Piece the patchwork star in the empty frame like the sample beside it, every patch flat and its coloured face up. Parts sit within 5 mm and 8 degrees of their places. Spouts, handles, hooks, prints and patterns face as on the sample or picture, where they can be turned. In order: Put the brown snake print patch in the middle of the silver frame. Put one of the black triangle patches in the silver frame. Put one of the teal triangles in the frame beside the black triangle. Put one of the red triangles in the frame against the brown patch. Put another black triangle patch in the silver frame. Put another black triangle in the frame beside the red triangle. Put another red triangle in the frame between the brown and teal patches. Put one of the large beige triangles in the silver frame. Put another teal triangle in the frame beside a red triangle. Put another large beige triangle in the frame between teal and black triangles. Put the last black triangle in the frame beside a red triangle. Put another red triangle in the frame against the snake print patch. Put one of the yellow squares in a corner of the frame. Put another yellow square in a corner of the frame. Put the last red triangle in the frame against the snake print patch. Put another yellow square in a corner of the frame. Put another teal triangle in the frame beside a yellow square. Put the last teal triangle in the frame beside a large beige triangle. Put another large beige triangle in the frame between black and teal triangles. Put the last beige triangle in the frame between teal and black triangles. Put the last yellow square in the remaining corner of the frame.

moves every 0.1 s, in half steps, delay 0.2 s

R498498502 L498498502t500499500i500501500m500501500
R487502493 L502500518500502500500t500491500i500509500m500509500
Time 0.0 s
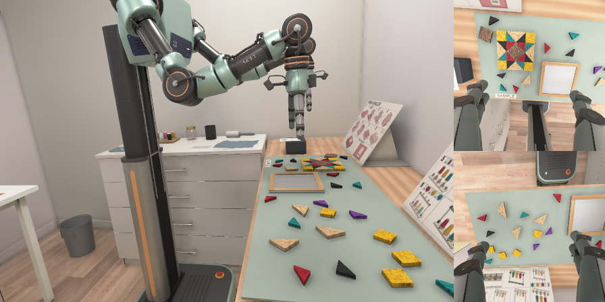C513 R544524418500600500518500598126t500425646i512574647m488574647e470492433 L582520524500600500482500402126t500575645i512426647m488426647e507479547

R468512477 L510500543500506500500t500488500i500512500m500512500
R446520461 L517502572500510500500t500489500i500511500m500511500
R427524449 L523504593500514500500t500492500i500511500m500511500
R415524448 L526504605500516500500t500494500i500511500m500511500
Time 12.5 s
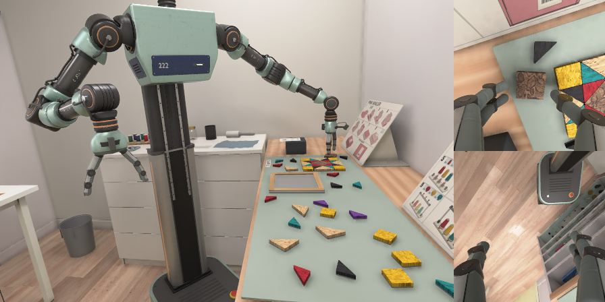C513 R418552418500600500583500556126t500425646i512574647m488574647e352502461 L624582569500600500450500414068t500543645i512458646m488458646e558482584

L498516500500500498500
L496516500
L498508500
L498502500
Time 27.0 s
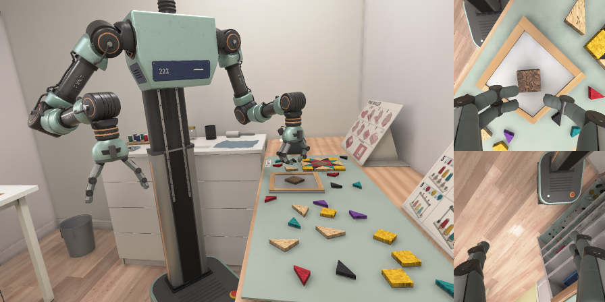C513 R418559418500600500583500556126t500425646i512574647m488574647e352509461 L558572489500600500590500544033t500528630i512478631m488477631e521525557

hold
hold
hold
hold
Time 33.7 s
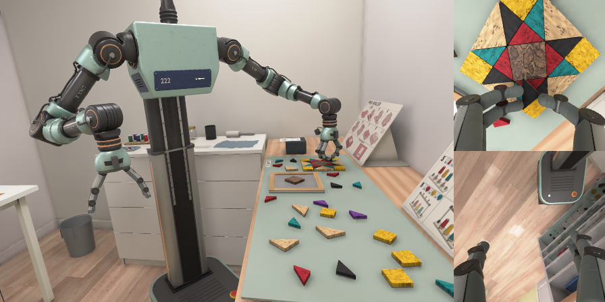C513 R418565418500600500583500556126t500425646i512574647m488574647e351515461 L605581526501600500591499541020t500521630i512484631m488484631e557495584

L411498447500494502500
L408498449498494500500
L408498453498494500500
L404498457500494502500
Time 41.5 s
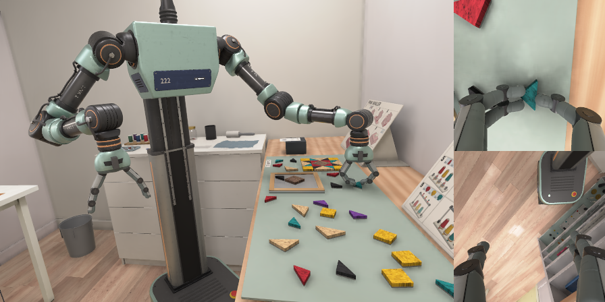C513 R418565418500600500583500556126t500425646i512574647m488574647e351515461 L611589470500600500595500470014t500517630i512486631m488486631e551517521

L498496500t500495497i500503497m500504497
L498492502t500497498i500502498m500502498
L498486502500492500500
L498482504500484500500i500502499
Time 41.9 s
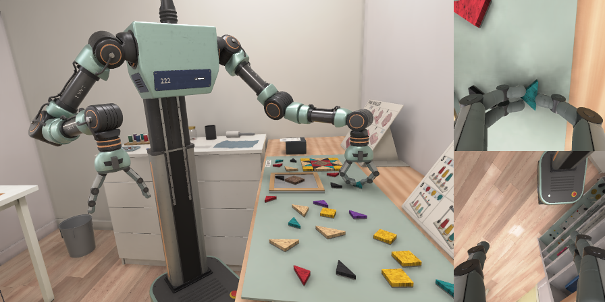C513 R418565418500600500583500556126t500425646i512574647m488574647e351515461 L611589470500600500595500470014t500517630i512487631m488486631e551517521

L492476503498474500500
L485474507500466500500
L475476508500462500500t500496498i500504499m500504499
L467480509500460500500
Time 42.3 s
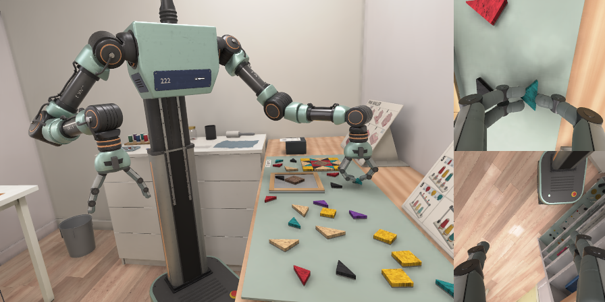C513 R418565418500600500583500556126t500425646i512574647m488574647e351515461 L609585470500600500599500483014t500517629i512486630m488486630e551517523

L463486510500460500500
L463490510500460500500t500495498
L461494510500460502500m500504498
L461496508500462502500
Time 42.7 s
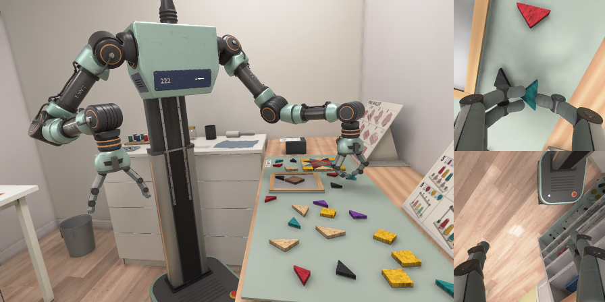C513 R418565418500600500583500556126t500425646i512574647m488574647e351515461 L604582471501600500600499508014t500517629i512487631m488486631e548521529

L461498508500462500500t500495497
L461500510500460500500i500504498
L459500510500460500500
L459498510500460500500
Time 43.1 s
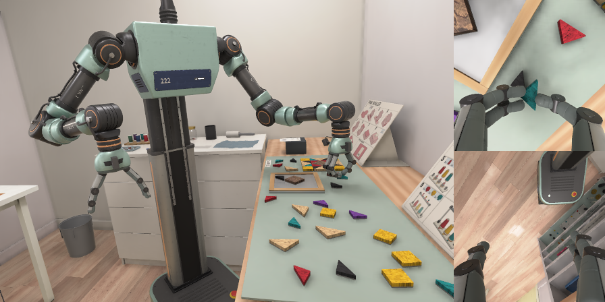C513 R418565418500600500583500556126t500425646i512574647m488574647e351515461 L596581473500600500593500536014t500517630i512487631m488486631e544524533

L461498510500462500500
L461498510500462502500m500505498
L461498510500462502500
L461498510500460500500
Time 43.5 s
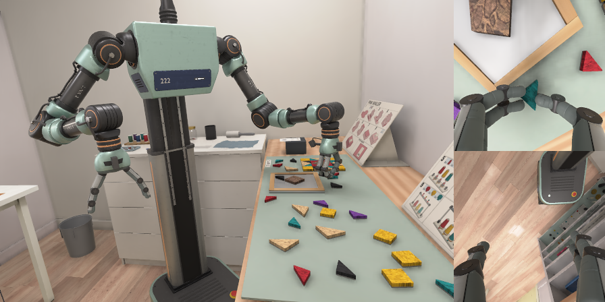C513 R418565418500600500583500556126t500425646i512574647m488574647e351515461 L587581475501600500577499563014t500517630i512487631m488486631e539527538

L461500510500460500500
L461500510500460500500
L461498510500460500500
L463498508500462500500
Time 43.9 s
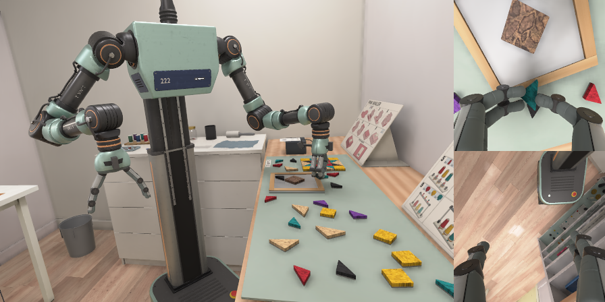C513 R418565418500600500583500556126t500425646i512574647m488574647e351515461 L580581477500600500559500581014t500517630i512487631m488486631e534530541

L461498508500462502500
L461498510500460500500
L461500510500460500500
L459500510500460500500
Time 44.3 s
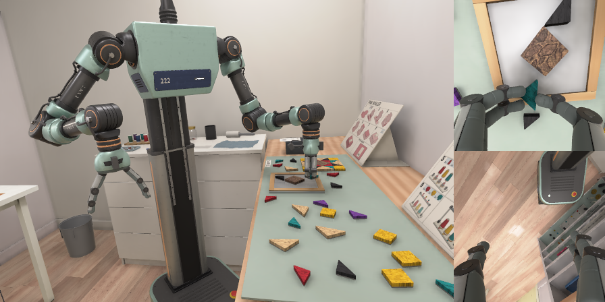C513 R418565418500600500583500556126t500425646i512574647m488574647e351515461 L571581479500600500531500595014t500517630i512487631m488486631e528532544

L461498510500462500500
L463498510500462500500
L463498510500462500500
L461500510500462500500
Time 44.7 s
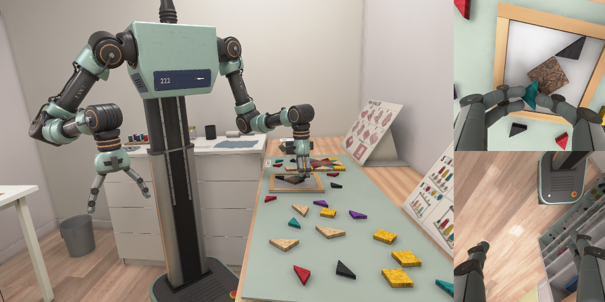C513 R418565418500600500583500556126t500425646i512574647m488574647e351515461 L562581480500600500502500600014t500517630i512487631m488486631e522534547

L461500510500460500500
L461498510500460500500
L461500510500460500500
L463502508500464500500
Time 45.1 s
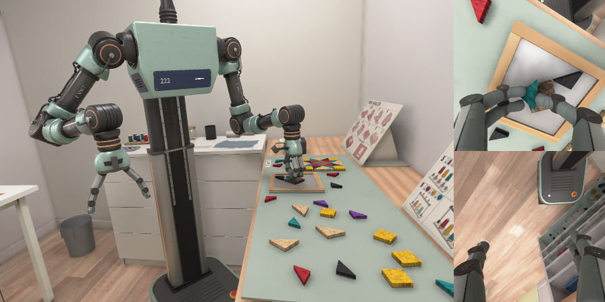C513 R418565418500600500583500556126t500425646i512574647m488574647e351515461 L554581482500600501473500596014t500517630i512487631m488486631e514535548

L465504509500466500500
L471504507500472500500
L479502506500482502500
L489502505500490500500
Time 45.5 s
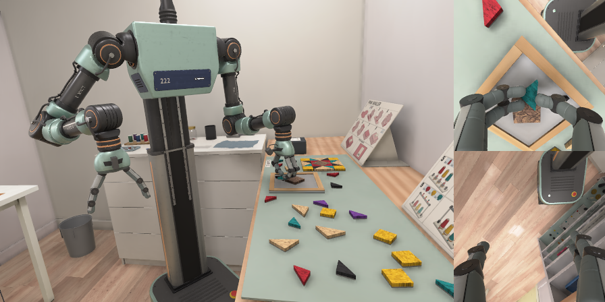C513 R418565418500600500583500556126t500425646i512574647m488574647e351515461 L547582484500600501450500586014t500517630i512487631m488486631e505536549

L496502504
hold
L500500502
hold
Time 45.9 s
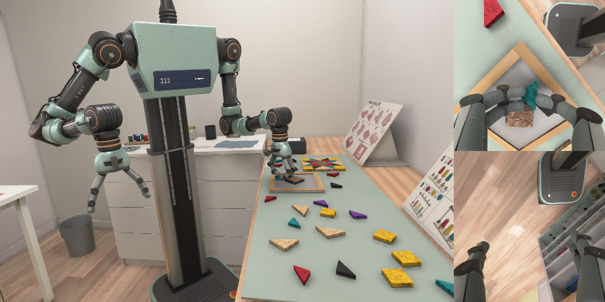C513 R418565418500600500583500556126t500425646i512574647m488574647e351515461 L545583484500600501444499583014t500517630i512487631m488486631e502536550

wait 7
L500502502498500500500
L500506500
L500508502
L500510500
L500512502
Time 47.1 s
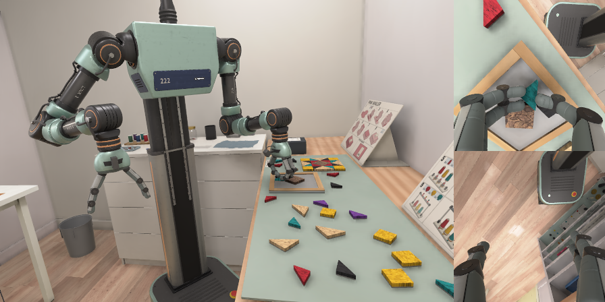C513 R418565418500600500583500556126t500425646i512574647m488574647e351515461 L545583484500600500444500583014t500517630i512487631m488486631e502536550

L500512502
L500508502
L500504502t500496498i500503499m500504498
Lt500499499i500501499m500501499
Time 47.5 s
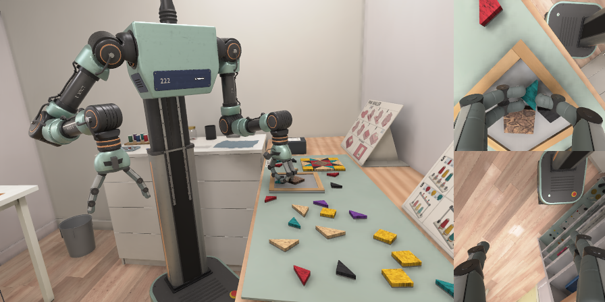C513 R418565418500600500583500556126t500425646i512574647m488574647e351515461 L545586484500600500444500583014t500517630i512487631m488486631e501536550

L500498502t500501500i500499500m500499500
L500496502t500502500i500498500m500498500
Lt500504500i500496500m500496500
Lt500502500i500496500m500496500
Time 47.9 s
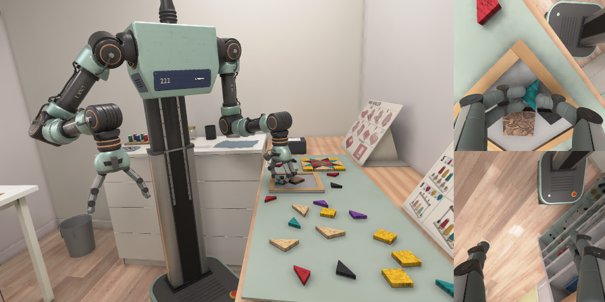C513 R418565418500600500583500556126t500425646i512574647m488574647e351515461 L545587484500600500444500583014t500517630i512487631m488486631e501536550

hold
L500496502t500499500
L500484502
L500472502t500501500i500498500m500498500
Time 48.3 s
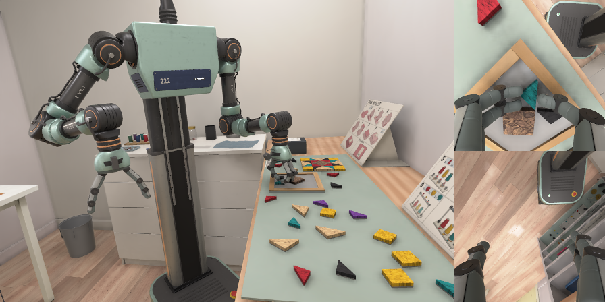C513 R418565418500600500583500556126t500425646i512574647m488574647e351515461 L545586484500600500444500583021t500520630i512483631m488482631e501536550

L500468502500508502500
L500472500500516502500
L500476500500520500500
L500480502500518500500
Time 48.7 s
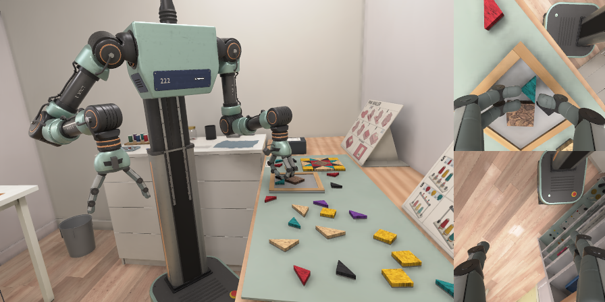C513 R418565418500600500583500556126t500425646i512574647m488574647e351515461 L545581484500600500447500585023t500520630i512481631m488480631e502536550

L500488502
L500494502500504500500
hold
hold
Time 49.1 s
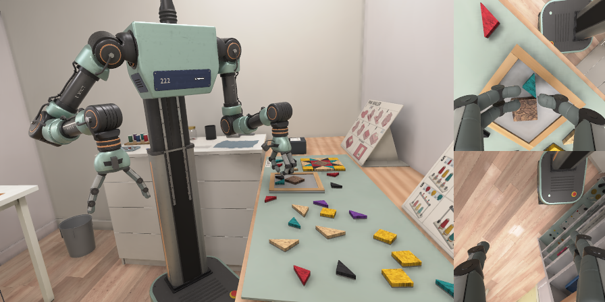C513 R418565418500600500583500556126t500425646i512574647m488574647e351515461 L545578484500600500456500590024t500521630i512480631m488480631e503536549

B500499501
B500496510
B501488527
B502480546
L496498500 B503475557
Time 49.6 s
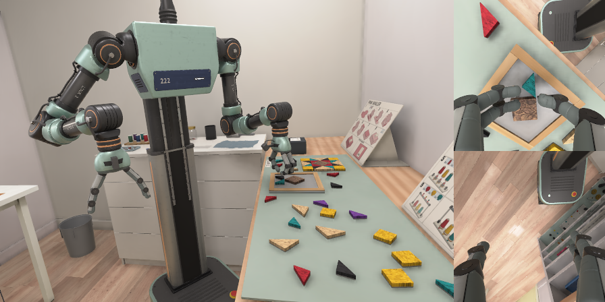C513 R418565418500600500582500557126t500425646i512574647m488574647e351515459 L545578484500600500456500590024t500521630i512480631m488480631e502536549

B504473563
B504475558
B503479549
B501487531
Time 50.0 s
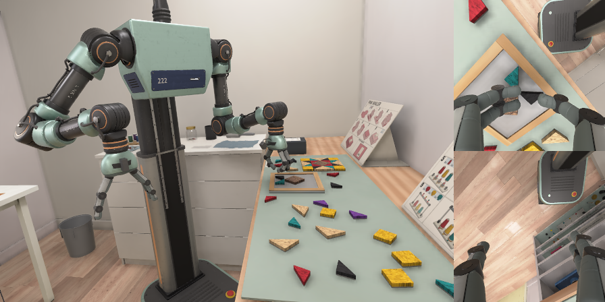C513 R427565409500600500572500569126t500425646i512574647m488574647e355515440 L542578494500600500442500582024t500521630i512480631m488480631e490536552

hold
hold
hold
hold
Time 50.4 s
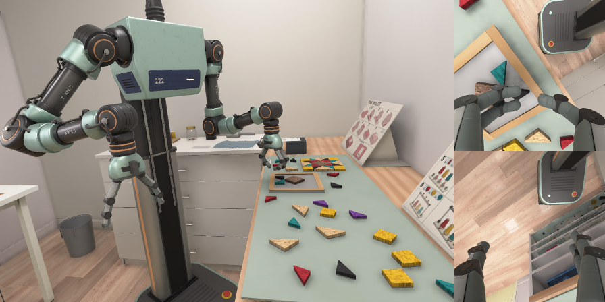C513 R434565403500600500565500576126t500425646i512574647m488574647e359515427 L540578499500600500434500575024t500521630i512480631m488480631e482536552

hold
hold
hold
hold
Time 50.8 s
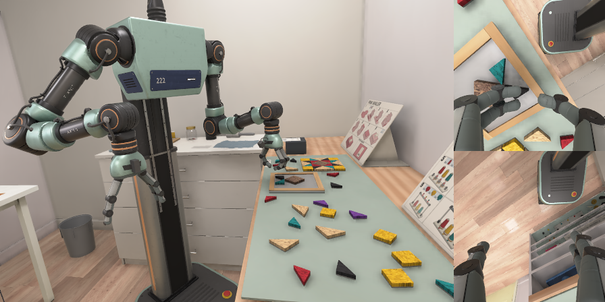C513 R434565404500600500565500576126t500425646i512574647m488574647e359515428 L540578500500600500435500576024t500521630i512480631m488480631e483536552

hold
L526502502500510500500
L554506501500520500500
L586508502500530500500
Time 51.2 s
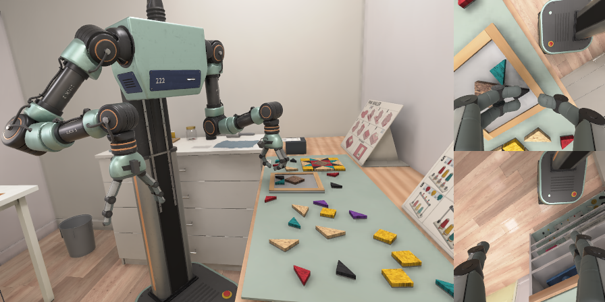C513 R434565404500600500565500576126t500425646i512574647m488574647e359515428 L540578500500600500435500576024t500521630i512480631m488480631e483536552

L600510504498536500500
L610510503498538500500
L608510502500538500500
L606508502500538498500
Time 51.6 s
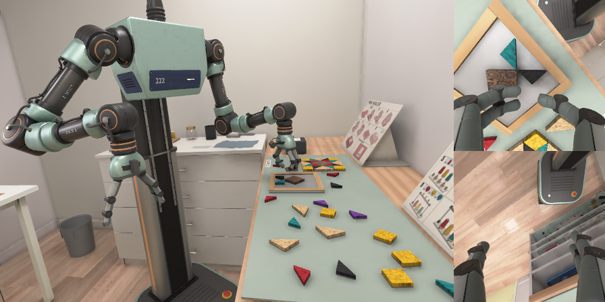C513 R434565404500600500565500576126t500425646i512574647m488574647e359515428 L555580500500600500451500587024t500521630i512480631m488480631e499534554

L604506502498540498500
L606504502498540498500
L604502502500538500500
L590506501500534500500
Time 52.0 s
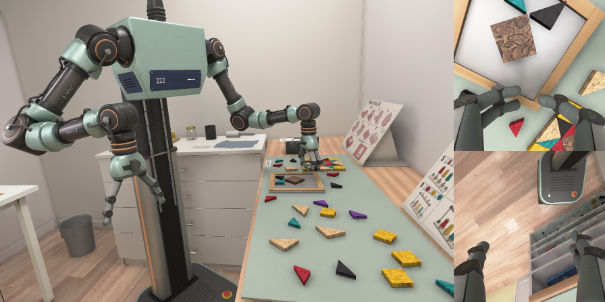C513 R434565404500600500565500576126t500425646i512574647m488574647e359515428 L576582500499600500473500596024t500521630i512480631m488480631e517529550

L574512501500528498500
L546512502500518498500
L522506502500510498500
hold
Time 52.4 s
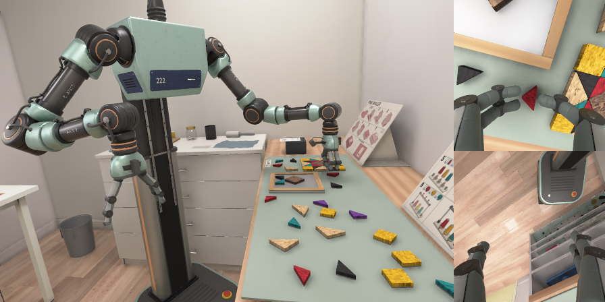C513 R434565404500600500565500576126t500425646i512574647m488574647e359515428 L596584500499600500499500600024t500521630i512480631m488480631e531521541

hold
L498498502
hold
hold
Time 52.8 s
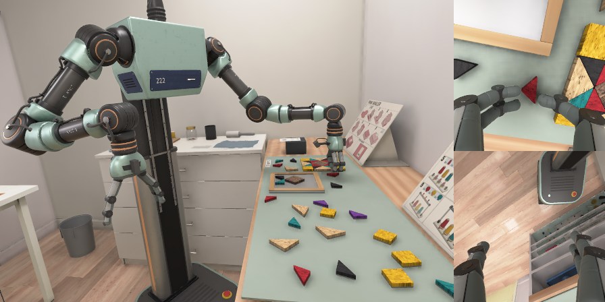C513 R434565404500600500565500576126t500425646i512574647m488574647e359515428 L601585500499600500506500600024t500521630i512480631m488480631e533520540

L498502504
L495508506
L497510506
L498510504
L500512502
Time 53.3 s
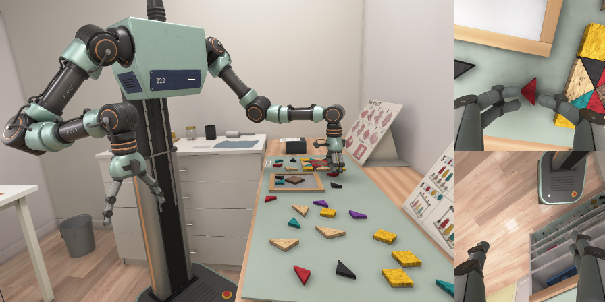C513 R434565404500600500565500576126t500425646i512574647m488574647e359515428 L601586501500600500506500600024t500521630i512480631m488480631e532520540

L498514502t500495500i500505500m500505500
L498508500t500494500m500506500
Li500506500
Lt500497500i500506500m500506500
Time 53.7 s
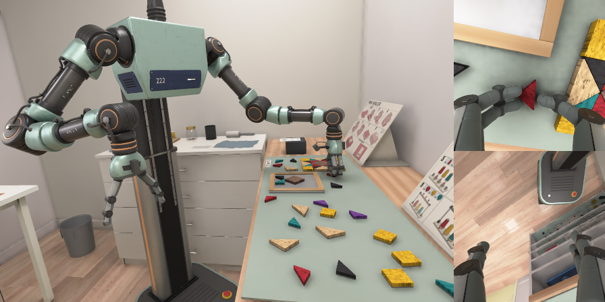C513 R434565404500600500565500576126t500425646i512574647m488574647e359515428 L601589501500600500506500600022t500520630i512481631m488481631e532520540

Lt500502500i500503500m500501499
L500498502t500500498i500502498m500502498
Lt500497497i500502497m500503497
Lt500495497i500503498m500504498
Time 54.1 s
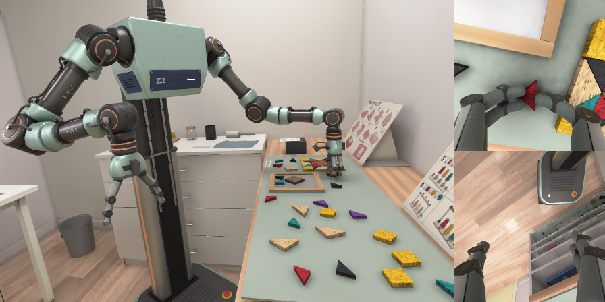C513 R434565404500600500565500576126t500425646i512574647m488574647e359515428 L601589501500600500506500600014t500517630i512486632m488485632e532520539

L498494502500500498500
L498492502500498498500t500494498
L498486502500492500500i500504498
L498480500498484500500m500505498
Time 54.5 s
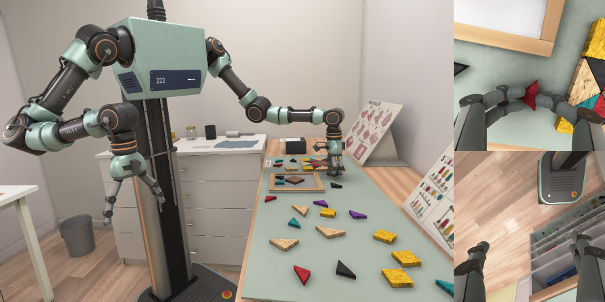C513 R434565404500600500565500576126t500425646i512574647m488574647e359515428 L601589501500600500506500600014t500517629i512486631m488485631e532520540

L492476499498472500500
L484476500500464500500
L480478498500460500500
L478484498500460500500
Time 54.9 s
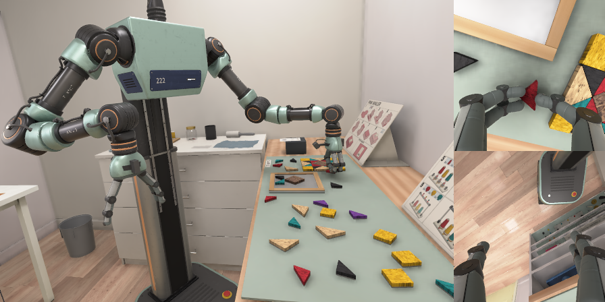C513 R434565404500600500565500576126t500425646i512574647m488574647e359515428 L600585501500600500491500600014t500517630i512486631m488485631e532521541

L478488496500460500500
L478490496500460500500
L476492496500460500500
L476494498500460500500
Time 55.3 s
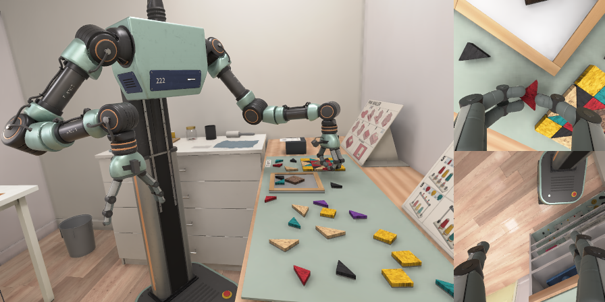C513 R434565404500600500565500576126t500425646i512574647m488574647e359515428 L596582500501600500463500593014t500517630i512486631m488485631e529523543

L476496498500460500500
L476496498500460500500
L476498498500460502500
L476498496500460502500
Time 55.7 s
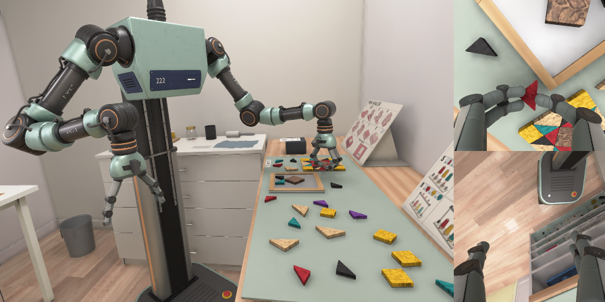C513 R434565404500600500565500576126t500425646i512574647m488574647e359515428 L591581499501600500438500578014t500517630i512486631m488485631e526525544

L476498496500460500500
L476498496500460500500
L476500498500460500500
L476498498500460500500
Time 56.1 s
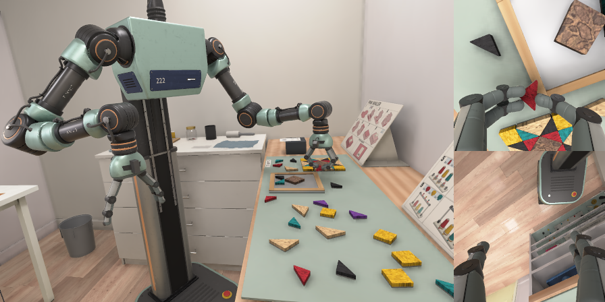C513 R434565404500600500565500576126t500425646i512574647m488574647e359515428 L586581498500600500418500557014t500517630i512486631m488485631e523526545

L476498498500460500500
L476498496500460500500
L476498496500460500500
L476500498500460500500
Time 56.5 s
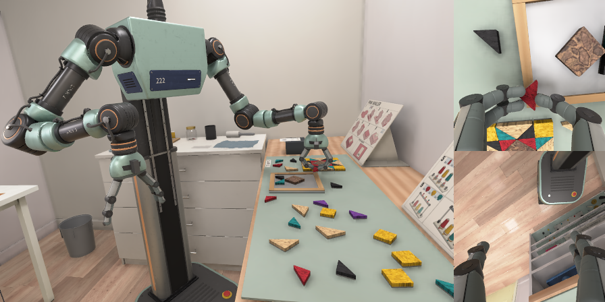C513 R434565404500600500565500576126t500425646i512574647m488574647e359515428 L582581497500600501405500531014t500517630i512486631m488485631e519528546

L476498498500460500500
L476498498500460500500
L476498498500462500500
L476500498500460500500
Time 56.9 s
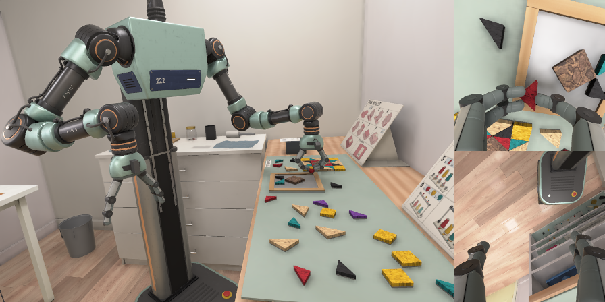C513 R434565404500600500565500576126t500425646i512574647m488574647e359515428 L577581496500600501400500502014t500517630i512486631m488485631e516530546

L478500496500460500500
L476502496500460500500
L476502498500460500500
L476502498500462500500
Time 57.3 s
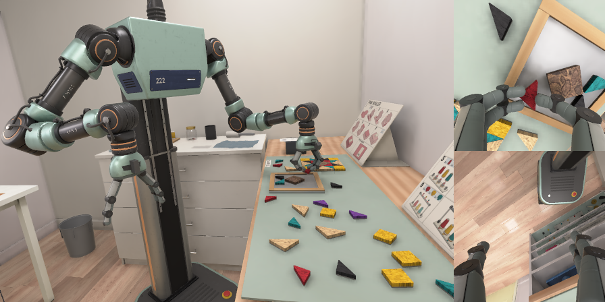C513 R434565404500600500565500576126t500425646i512574647m488574647e359515428 L572582495500600501404500473014t500517630i512486631m488485631e512531546

L480502498500466500500
L482502498500472500500
L488502499500482500500
L492500499500490500500t500494496m500504499
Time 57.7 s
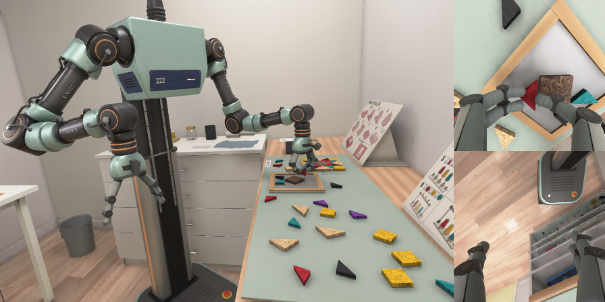C513 R434565404500600500565500576126t500425646i512574647m488574647e359515428 L568582494500600501414500449014t500517630i512486631m488485631e508533546

hold
L500500502
L500500502
hold
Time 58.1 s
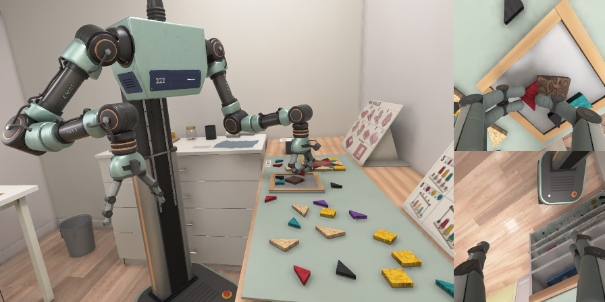C513 R434565404500600500565500576126t500425646i512574647m488574647e359515428 L566583494500600501418500443014t500516629i512486631m488485631e507533545

hold
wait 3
L500498502498498500500
hold
L500500502
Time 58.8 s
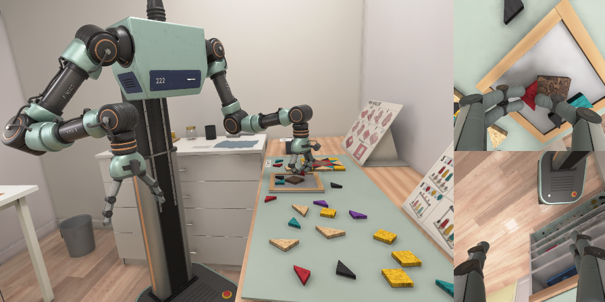C513 R434565404500600500565500576126t500425646i512574647m488574647e359515428 L566583494500600501418500443014t500516629i512486631m488485632e507533545

L500504500500502500500
L500508500
L500508500
L498508502498500498500
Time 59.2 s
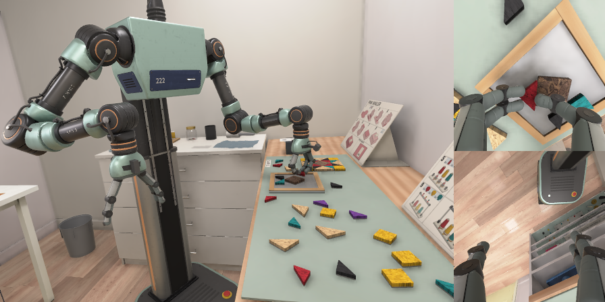C513 R434565404500600500565500576126t500425646i512574647m488574647e359515428 L567584494500600500418500443014t500516629i512486631m488485632e507533546

L498508502
L496506502
hold
Lt500497499i500503499m500503499
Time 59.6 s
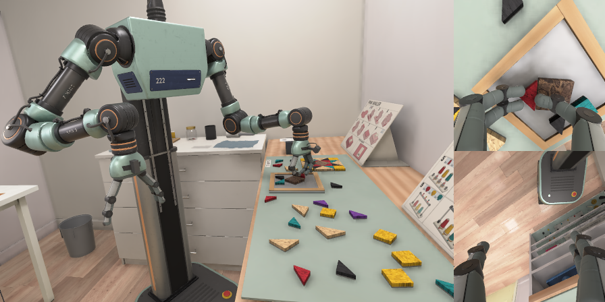C513 R434565404500600500565500576126t500425646i512574647m488574647e359515428 L567585494501600500418500443014t500516629i512486631m488485632e506533546

L500498502t500499500i500501500m500501500
L500496502t500501500i500499500m500499500
Lt500503500i500497500m500497500
Lt500504500i500496500m500496500
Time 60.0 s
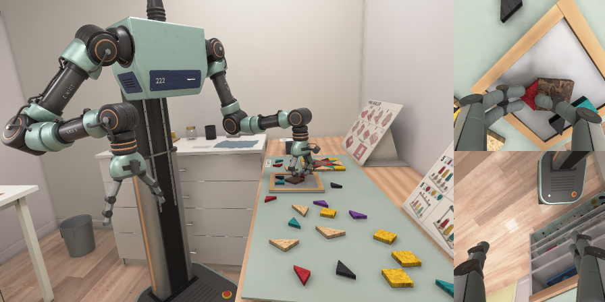C513 R434565404500600500565500576126t500425646i512574647m488574647e359515428 L566586494500600500418500443014t500516630i512486631m488485632e506533546

Lt500502500i500496500
Li500498499m500498499
L500496502m500500499
L500488502
L507482495502500502500t500504500i500496500m500496500
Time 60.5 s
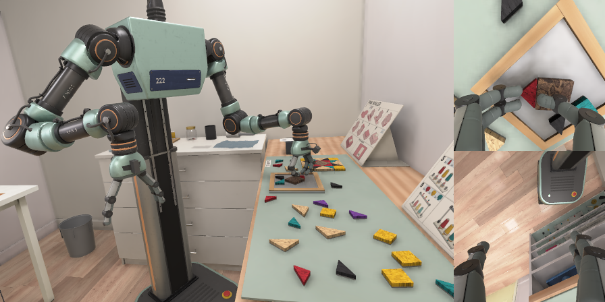C513 R434565404500600500565500576126t500425646i512574647m488574647e359515428 L566585494500600499418500443021t500519629i512482631m488481632e506533546

L520484480502502502500
L540490464500504500500
L555496449500506500500
L564496440500506500500
